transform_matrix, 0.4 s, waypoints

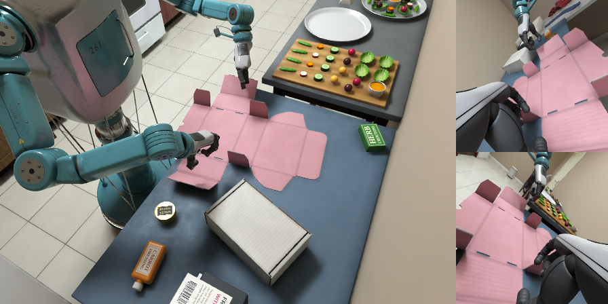R 505 -173 84, 4 7 -100, 43 90 8, 30, tips 17 16 108, 16 79 110, 6 44 74. L 506 171 84, 4 -8 -100, -42 90 -9, 31, tips 18 -16 109, 16 -80 110, 6 -44 74. Base. Camera 783 -652 790, -25 57 -78, 94 33 -5
right matrix: -0.904 0.425 0.037 0.505 0.427 0.901 0.072 -0.173 -0.002 0.081 -0.997 0.084; gripper: 0.030; thumb: 0.017 0.016 0.108; index: 0.016 0.079 0.110; middle: 0.006 0.044 0.074
left matrix: -0.907 -0.419 0.043 0.506 -0.421 0.904 -0.077 0.171 -0.007 -0.088 -0.996 0.084; gripper: 0.031; thumb: 0.018 -0.016 0.109; index: 0.016 -0.080 0.110; middle: 0.006 -0.044 0.074
base: 0.000 0.000 0.000

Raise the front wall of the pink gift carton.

right matrix: -0.904 0.426 0.037 0.505 0.428 0.901 0.075 -0.174 -0.001 0.083 -0.997 0.089; gripper: 0.033; thumb: 0.016 0.014 0.110; index: 0.015 0.080 0.110; middle: 0.006 0.043 0.074
left matrix: -0.908 -0.417 0.040 0.505 -0.419 0.905 -0.075 0.172 -0.005 -0.085 -0.996 0.090; gripper: 0.033; thumb: 0.016 -0.014 0.109; middle: 0.006 -0.044 0.075
